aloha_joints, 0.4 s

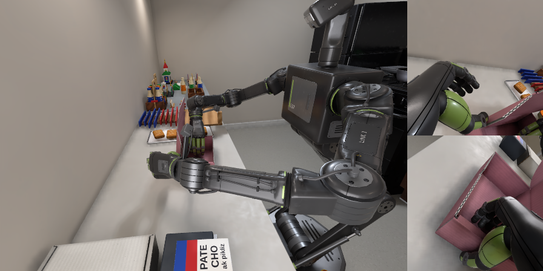R joints 58 37 -57 90 91 -73 -46, 485 -100 856, 1 2 -100, 4 100 2, 53, tips 15 12 125, 21 80 125, 4 79 125, -13 81 122, -28 83 109. L joints 70 48 -76 78 137 -31 9, 607 129 976, -9 -91 -40, -99 10 -2, 44, tips 14 -19 124, 21 -77 125, 4 -77 125, -13 -78 121, -28 -80 109. Torso joints 374. Base. Camera 518 688 1312, -6 -90 -44, -99 9 -5
[1.225, 0.842, -1.321, 1.358, 2.399, -0.538, 0.155, 0.46, 0.014, -0.019, 0.124, 0.021, -0.077, 0.125, 0.004, -0.077, 0.125, -0.013, -0.078, 0.121, -0.028, -0.080, 0.109, 1.016, 0.639, -1.002, 1.562, 1.589, -1.278, -0.809, 0.55, 0.015, 0.012, 0.125, 0.021, 0.080, 0.125, 0.004, 0.079, 0.125, -0.013, 0.081, 0.122, -0.028, 0.083, 0.109, 0.374, 0.000, 0.000, 0.000]

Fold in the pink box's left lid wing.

[1.253, 0.886, -1.392, 1.522, 2.327, -0.420, 0.276, 0.51, 0.015, -0.014, 0.125, 0.021, -0.077, 0.126, 0.004, -0.077, 0.125, -0.013, -0.078, 0.121, -0.028, -0.079, 0.109, 1.010, 0.631, -1.029, 1.547, 1.559, -1.288, -0.807, 0.52, 0.014, 0.015, 0.125, 0.021, 0.078, 0.126, 0.005, 0.084, 0.127, -0.013, 0.081, 0.122, -0.028, 0.082, 0.109, 0.374, 0.000, 0.000, 0.000]
